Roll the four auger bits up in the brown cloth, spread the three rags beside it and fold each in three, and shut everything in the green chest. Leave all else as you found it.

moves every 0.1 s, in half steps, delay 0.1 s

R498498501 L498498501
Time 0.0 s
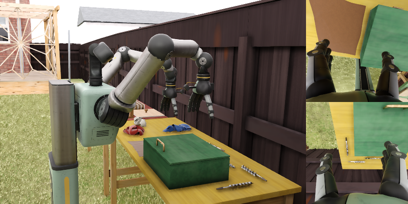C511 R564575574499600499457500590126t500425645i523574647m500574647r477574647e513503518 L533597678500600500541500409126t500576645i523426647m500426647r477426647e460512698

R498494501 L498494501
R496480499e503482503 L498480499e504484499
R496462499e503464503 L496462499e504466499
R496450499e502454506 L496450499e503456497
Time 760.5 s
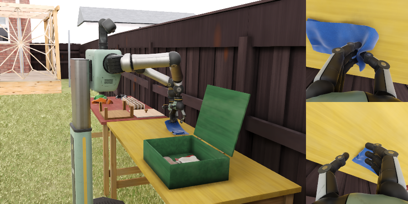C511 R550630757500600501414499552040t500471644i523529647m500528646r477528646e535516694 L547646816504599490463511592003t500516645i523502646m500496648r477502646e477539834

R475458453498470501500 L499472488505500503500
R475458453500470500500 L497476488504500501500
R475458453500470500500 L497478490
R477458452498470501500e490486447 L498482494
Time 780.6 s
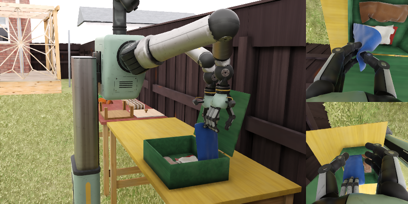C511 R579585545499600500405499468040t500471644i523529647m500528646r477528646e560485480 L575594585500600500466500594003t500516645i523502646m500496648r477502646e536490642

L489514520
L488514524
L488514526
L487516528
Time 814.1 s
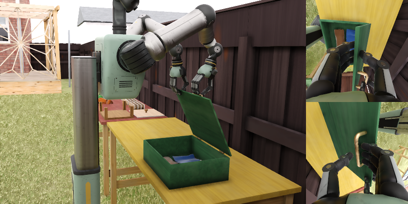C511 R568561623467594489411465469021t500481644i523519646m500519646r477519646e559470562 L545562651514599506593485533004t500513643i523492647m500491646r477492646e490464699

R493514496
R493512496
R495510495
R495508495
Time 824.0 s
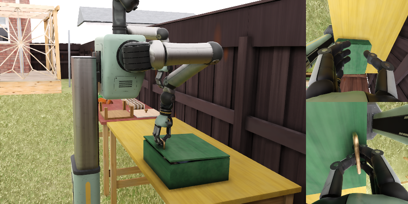C511 R517623605486599495407485467000t500498643i523498643m500510647r477497643e570508566 L526558689503600501594497533033t500526645i523476647m500476646r477476646e457476717

hold
R497498497
R495500495499498498500
R495502495
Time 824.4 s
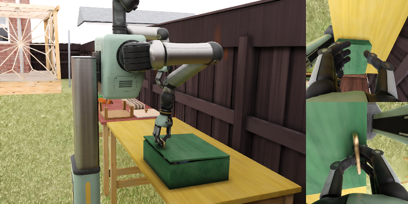C511 R517623605487599495407486466000t500498643i523498643m500510647r477497643e569508566 L526558689503600501594497533033t500526645i523476647m500476646r477476646e457476717

R495502495
R495502495
R497502495
hold
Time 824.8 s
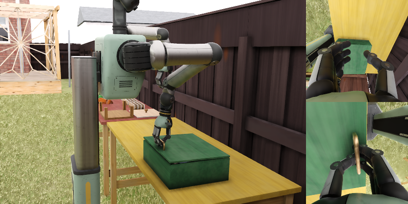C511 R517624605487599495407486466000t500498643i523498643m500510647r477497643e569509567 L526558689503600501594497533033t500526645i523476647m500476646r477476646e457476717

R497500495
hold
R497500497 L499498496
hold
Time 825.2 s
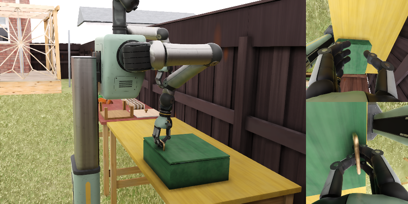C511 R517625605487599495407486466000t500498643i523498643m500510647r477497643e569509567 L526558689503600501594497533033t500526645i523476647m500476646r477476646e457476717

R497498495
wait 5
R495498495
R495500495500502500500
R495500495
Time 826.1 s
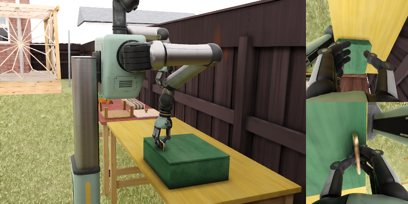C511 R517625605487599495407486466000t500498643i523498643m500510647r477497643e569510567 L526558689503600501594497533033t500526645i523476647m500476646r477476646e457476717

R495500495r500498499
R495500495
hold
R497500495501500498500i500498499
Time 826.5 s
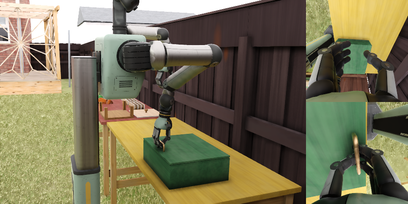C511 R517626605487599495407486467000t500498643i523497643m500510647r477496643e569510567 L526558689503600501594497533033t500526645i523476647m500476646r477476646e457476717

hold
hold
hold
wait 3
Rt500508496m500492498
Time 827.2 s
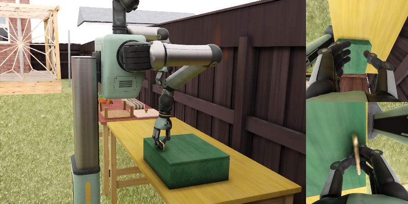C511 R517626605488599496406487467000t500498643i523496642m500511648r477495642e569510567 L526558689503600501594497533033t500526645i523476647m500476646r477476646e457476717

Rt500499500m500499500r500499500
Ri500501500m500501500r500501500
hold
Rt500500499i500502500m500501499r500502500
Rt500500499i500502500r500503500
Rt500495500i500506501m500504500r500506501
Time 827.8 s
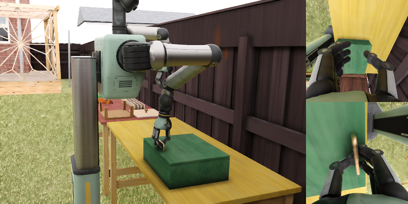C511 R516626604488599496407487467000t500496643i523497642m500512647r477497642e569510567 L526558689503600501594497533033t500526645i523476647m500476646r477476646e457476717

Rt500488501i500513503m500507500r500513503
Rt500484501i500517503m500509499r500517503
Rt500485501i500518503m500510499r500518503
Rt500486501i500517502m500511500r500517502
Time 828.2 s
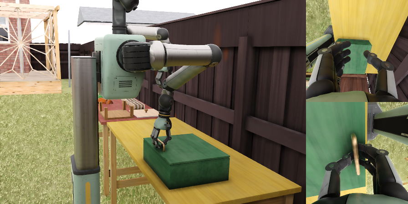C511 R516626604488599496406487467020t500483644i523513645m500521647r477513645e569510567 L526558689503600501594497533033t500526645i523476647m500476646r477476646e457476717

Rt500490500i500513501r500513501
Rt500493500m500504500
Rm500501500
Rm500499499
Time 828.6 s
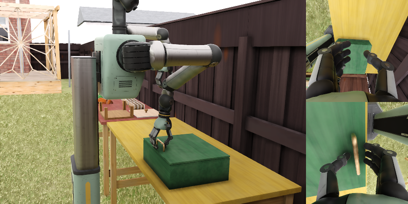C511 R516626604488599496406487467037t500473645i523526646m500527647r477525646e569510567 L526558689503600501594497533033t500526645i523476647m500476646r477476646e457476717

Rm500498500
hold
Rm500499500
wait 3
R498498499
R498496499
hold
R499496496
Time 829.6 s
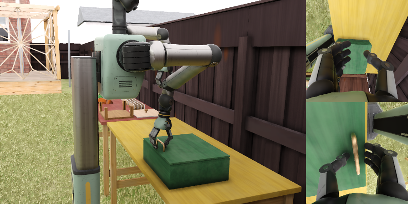C511 R516625605488599496406487467035t500473645i523526646m500526647r477526646e569510567 L526558689503600501594497533033t500526645i523476647m500476646r477476646e457476717

hold
R499496498
hold
R499490498
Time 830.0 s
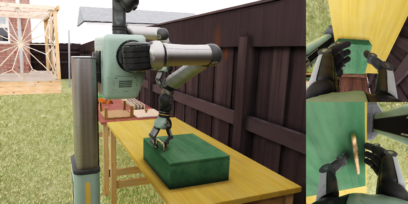C511 R516625605488599496406487467035t500473645i523526646m500526647r477526646e569510567 L526558689503600501594497533033t500526645i523476647m500476646r477476646e457476717

R501478498
R503470497
R504466499
R502466499
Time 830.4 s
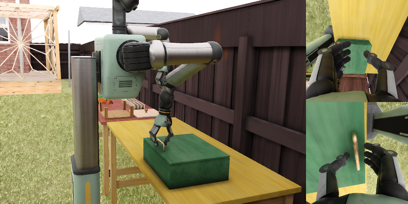C511 R517619605488599496406487467035t500473645i523526646m500526647r477526646e570505566 L526558689503600501594497533033t500526645i523476647m500476646r477476646e457476717

R502468499
R502468499
R504468499e498470494
R503466495
